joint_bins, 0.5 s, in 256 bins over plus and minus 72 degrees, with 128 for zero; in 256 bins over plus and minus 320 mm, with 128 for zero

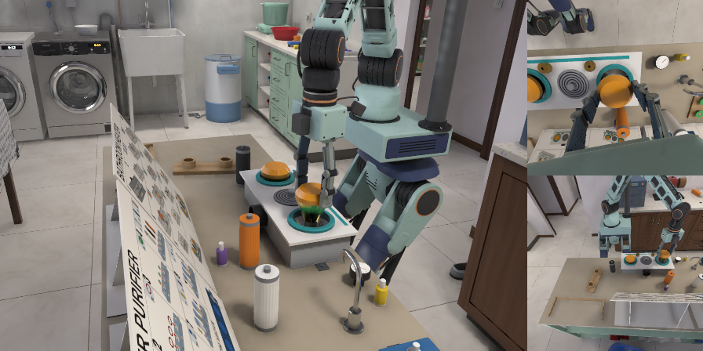R joints -43 31 4 94 -2 54 -145, 394 375 963, 0 1 -100, -22 98 1, 71. Torso joints 353. Base. Camera 753 1117 1361, -29 -86 -41, -95 31 2

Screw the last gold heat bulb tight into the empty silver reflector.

128 131 128 130 127 123 128 121 128 128 128 128
